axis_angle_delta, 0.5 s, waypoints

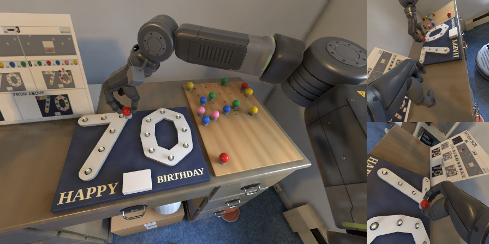R 564 36 98, -1 -1 -100, 37 93 -1, 19, tips 15 29 124, 24 63 126, 6 63 125, -10 43 56, -22 42 51. L 440 344 153, 0 0 -100, -47 88 0, 32, tips 16 -15 108, 16 -79 109, 6 -44 74, -10 -40 66, -21 -39 59. Base. Head -15 33. Camera 224 -21 411, 62 -22 -75, -25 -97 8

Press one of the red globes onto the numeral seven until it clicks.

right position: 4.3 13.0 -0.7; rotation: 0.08 -0.15 -0.99 3.8; gripper: 0.4; thumb: 0.2 1.8 -0.5; index: -0.2 -1.0 -0.3; middle: 0.0 -0.7 -0.3; ring: 0.0 0.0 0.0; little: 0.0 0.0 0.0
left position: 0.0 0.0 0.0; rotation: -0.89 0.45 0.01 0.1; gripper: 3.2; thumb: 0.0 0.0 0.1; index: 0.0 -0.1 0.0; middle: 0.0 0.0 0.0; ring: 0.0 0.0 0.0; little: 0.0 0.0 0.0
base: 0.0 0.0 0.0
head: 0.1 -0.1
